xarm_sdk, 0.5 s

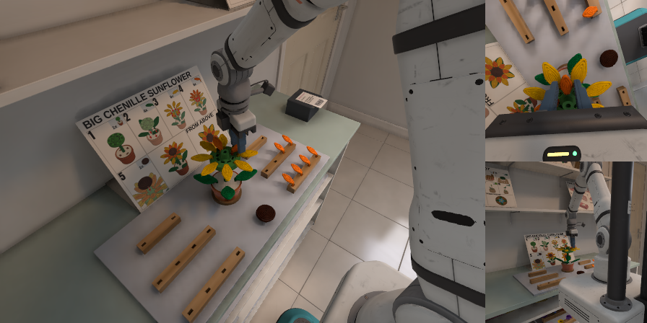R 540 -167 198, -2 -7 -100, -94 35 -1, 27. Base. Camera 218 222 644, 43 -55 -71, -78 -63 2
arm.set_servo_cartesian([540.4, -167.1, 197.8, -179.6, -4.2, -110.6])
arm.set_gripper_position(205)
base.move(0.0, 0.0, 0.0)

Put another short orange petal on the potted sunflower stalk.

arm.set_servo_cartesian([540.9, -171.7, 223.8, -179.6, -4.2, -110.6])
